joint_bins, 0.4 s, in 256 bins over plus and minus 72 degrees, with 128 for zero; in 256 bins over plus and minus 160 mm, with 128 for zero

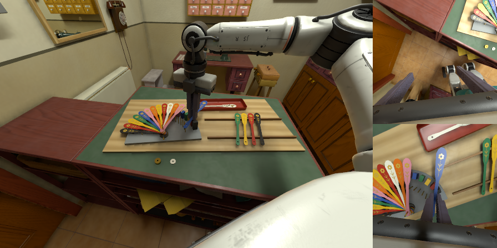R joints 113 40 -108 93 -72 87 -78, 488 -213 104, -1 0 -100, -80 -60 1, 8. L joints -16 133 41 98 -46 99 -147, 382 308 291, 0 0 -100, 0 -100 0, 128. Torso joints 317. Base. Head -24 44. Camera 145 -33 430, 66 -29 -69, -41 -91 0

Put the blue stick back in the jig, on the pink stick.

125 106 128 106 133 127 137 1 128 128 128 128 128 128 128 255 128 128 128 128 128 128
